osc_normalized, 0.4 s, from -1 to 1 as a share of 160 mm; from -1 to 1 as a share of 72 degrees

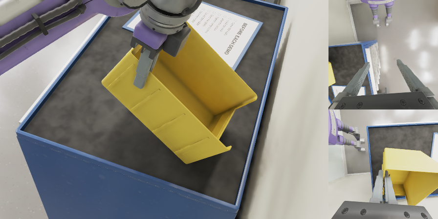R 433 -411 1148, 5 21 -98, 99 -16 1, 3. L 414 -20 1234, 0 0 -100, 0 100 0, 80. Camera 17 -569 1591, 63 17 -76, 34 -94 6

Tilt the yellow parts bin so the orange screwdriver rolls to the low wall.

[0.090, 0.212, -0.188, -0.195, 0.033, -0.038, 0.99, 0.000, 0.000, 0.000, 0.000, 0.000, 0.000, -1.00]
